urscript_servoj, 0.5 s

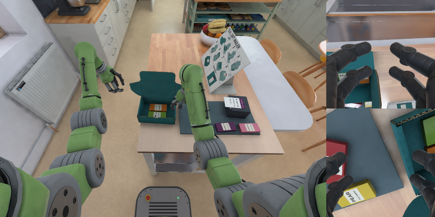R joints -11 5 50 65 106 164 50, 536 -111 110, 2 0 -100, 41 91 1, 84, tips 18 -51 147, 18 49 147, -18 50 147, -18 -48 147. L joints 13 35 31 48 72 -140 -134, 660 254 156, 13 -28 -95, 99 0 13, 23, tips 19 19 146, 18 -20 147, -18 -20 147, -18 20 147. Torso joints 795. Base. Head 0 55. Camera 107 1 731, 57 0 -82, 0 -100 0
servoj([-0.1887, 0.0848, 0.8658, 1.1301, 1.8443, 2.8622, 0.8804]) # right
rq_move(85) # right
set_thumb([0.018, -0.051, 0.147]) # right
set_index([0.018, 0.049, 0.147]) # right
set_middle([-0.018, 0.050, 0.147]) # right
set_ring([-0.018, -0.048, 0.147]) # right
servoj([0.2286, 0.6113, 0.5389, 0.8336, 1.2653, -2.4397, -2.3346]) # left
rq_move(208) # left
set_thumb([0.019, 0.019, 0.146]) # left
set_index([0.018, -0.020, 0.147]) # left
set_middle([-0.018, -0.020, 0.147]) # left
set_ring([-0.018, 0.020, 0.147]) # left
set_torso([0.795])
set_base([0.000, 0.000, 0.0000])
set_head([-0.0007, 0.9591])

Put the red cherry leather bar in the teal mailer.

servoj([-0.0349, -0.0178, 0.9975, 1.0919, 1.8220, 2.8838, 0.8743]) # right
rq_move(122) # right
set_thumb([0.018, -0.041, 0.146]) # right
set_index([0.018, 0.034, 0.146]) # right
set_middle([-0.018, 0.036, 0.146]) # right
set_ring([-0.018, -0.034, 0.146]) # right
servoj([0.2281, 0.6115, 0.5385, 0.8339, 1.2642, -2.4393, -2.3348]) # left
set_index([0.018, -0.020, 0.146]) # left
set_middle([-0.018, -0.019, 0.146]) # left
set_ring([-0.018, 0.020, 0.146]) # left
set_head([0.0019, 0.9582])
